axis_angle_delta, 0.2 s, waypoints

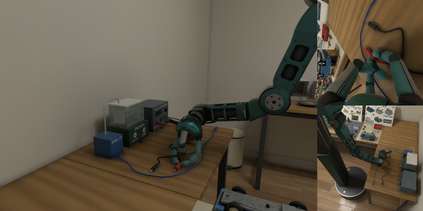R 464 114 20, 18 71 -68, -17 -66 -73, 25, tips 0 30 107, 14 8 153, -14 8 152. Base. Camera 373 749 354, 24 -94 -23, -97 -25 -1

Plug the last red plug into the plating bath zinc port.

position: 0.1 0.1 -0.6; rotation: 0.00 -0.91 -0.42 0.1; gripper: 2.5; thumb: 0.0 0.0 -0.1; index: 0.0 0.0 0.0; middle: -0.1 0.0 -0.1
